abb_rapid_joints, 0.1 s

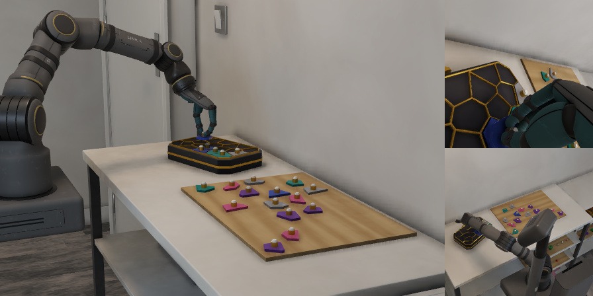R joints -60 46 -48 79 -5 60 83, 546 147 86, -1 -1 -100, 55 -83 0, 6, tips 13 30 105, 18 47 105, 3 49 105. Torso joints 466. Base. Camera -118 -1612 513, 36 90 -24, 93 -38 -1
MoveAbsJ [-60.1,45.5,-48.1,79.4,-5.2,59.8,82.6], vmax, fine, tool0;
g_MoveTo 5.7;
Set_thumb [12.9,30.1,104.6];
Set_index [18.0,47.2,105.1];
Set_middle [3.4,49.5,104.8];
Set_torso [465.6];
Set_base [0.0,0.0,0.0];

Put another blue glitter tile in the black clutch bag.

MoveAbsJ [-54.4,49.8,-44.2,70.8,-3.7,58.3,76.9], vmax, fine, tool0;
g_MoveTo 0.0;
Set_thumb [13.1,36.9,102.6];
Set_index [17.0,44.1,104.0];
Set_middle [3.8,46.7,103.6];
Set_base [0.0,0.1,0.0];
